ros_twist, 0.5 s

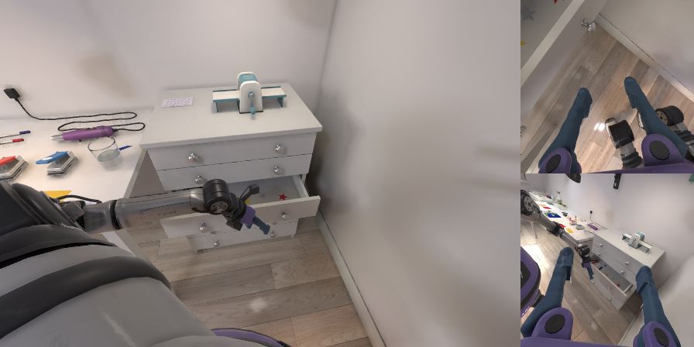R 437 -107 1113, 5 99 -15, 100 -6 -4, 100. L 416 275 661, 40 -29 -87, 3 -94 33, 54. Camera 108 48 1242, 60 42 -68, 57 -82 0

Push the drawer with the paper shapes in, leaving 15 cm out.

finished: true
